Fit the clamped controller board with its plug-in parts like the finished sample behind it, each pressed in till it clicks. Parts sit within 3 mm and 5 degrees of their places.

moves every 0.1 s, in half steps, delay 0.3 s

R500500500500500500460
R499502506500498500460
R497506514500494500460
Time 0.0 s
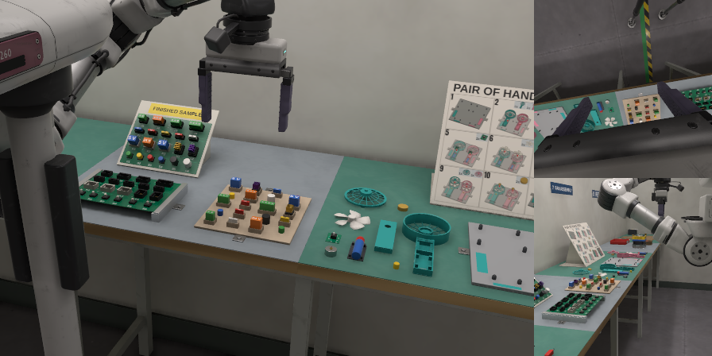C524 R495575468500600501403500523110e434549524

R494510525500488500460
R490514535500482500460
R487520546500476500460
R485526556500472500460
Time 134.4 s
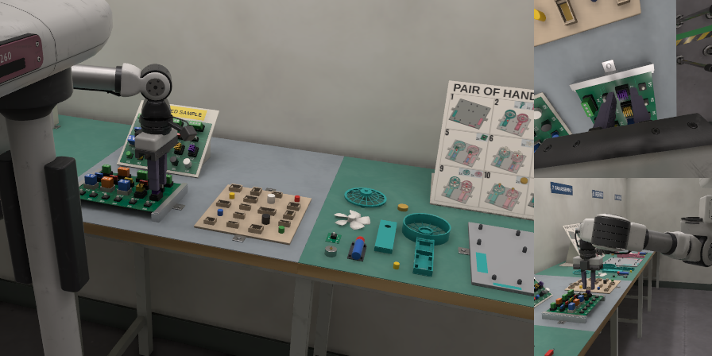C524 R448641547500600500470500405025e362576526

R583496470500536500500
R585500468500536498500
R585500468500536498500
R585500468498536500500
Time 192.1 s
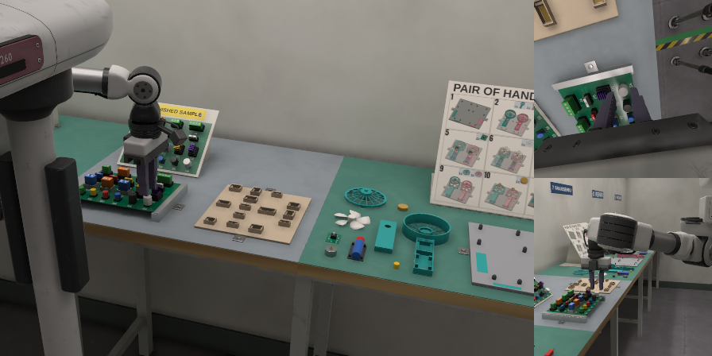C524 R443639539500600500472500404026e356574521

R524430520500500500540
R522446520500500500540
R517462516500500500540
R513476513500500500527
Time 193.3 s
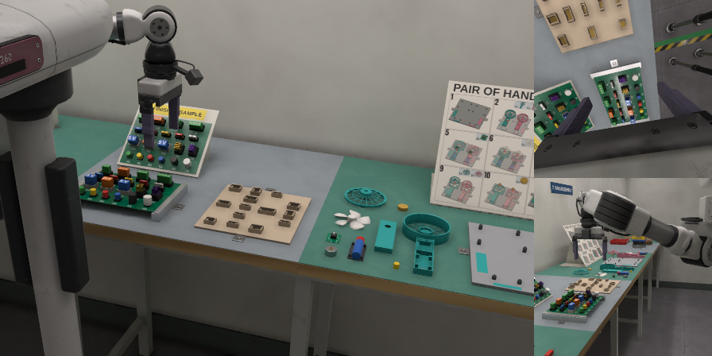C524 R450612546500600500473500404110e365562523

hold
hold
hold
hold
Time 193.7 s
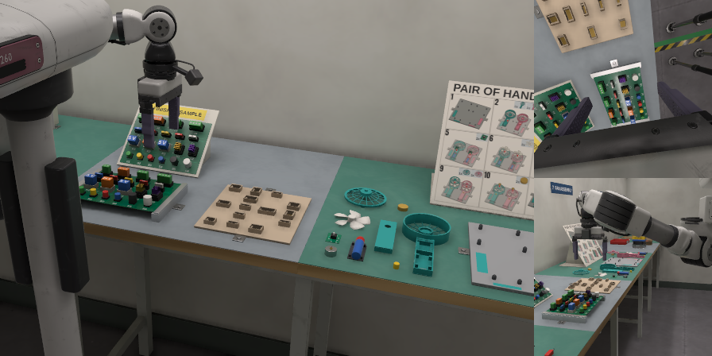C524 R450612546500600500473500404110e364562523

done
